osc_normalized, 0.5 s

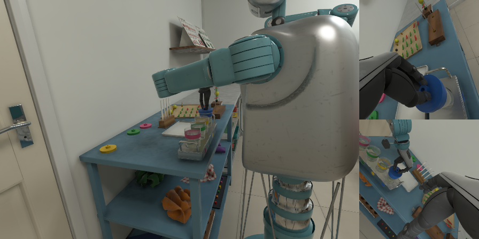R 301 -342 331, 0 0 -100, 87 50 0, 96, tips 15 -12 123, 21 106 124, 4 106 125. L 451 -142 146, -2 2 -100, -75 66 3, 13, tips 15 -26 125, 22 -53 125, 3 -54 126. Base. Camera -103 705 378, 63 -72 -28, -76 -64 -7

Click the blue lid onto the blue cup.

[0.000, 0.000, 0.000, 0.000, 0.000, 0.000, -1.00, 0.000, 0.000, 0.000, 0.000, 0.000, 0.000, 0.000, 0.000, 0.000, -0.016, 0.009, -0.080, -0.028, -0.053, 0.000, 1.00, 0.000, 0.000, 0.000, 0.000, 0.000, 0.000, 0.003, 0.006, -0.005, 0.000, 0.000, 0.000]
